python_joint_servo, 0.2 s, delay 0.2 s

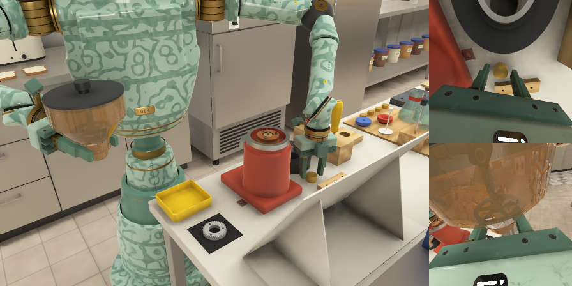R joints 89 56 -112 120 133 28 112, 517 -104 1080, 69 70 -18, 71 -70 0, 52. L joints 81 70 -122 95 92 -53 42, 368 447 808, 2 0 -100, 5 100 0, 46. Torso joints 383. Base. Camera 1086 -38 1374, -85 22 -49, 27 96 -3
right.servo_j([1.548, 0.975, -1.951, 2.091, 2.313, 0.492, 1.951])
right.gripper.move(0.052)
left.servo_j([1.422, 1.230, -2.121, 1.661, 1.614, -0.928, 0.737])
left.gripper.move(0.046)
torso.move(0.383)
base.move(0.000, 0.000, 0.000)

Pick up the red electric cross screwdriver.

right.gripper.move(0.041)
left.servo_j([1.611, 1.417, -2.034, 1.869, 1.744, -1.258, 0.802])
left.gripper.move(0.068)
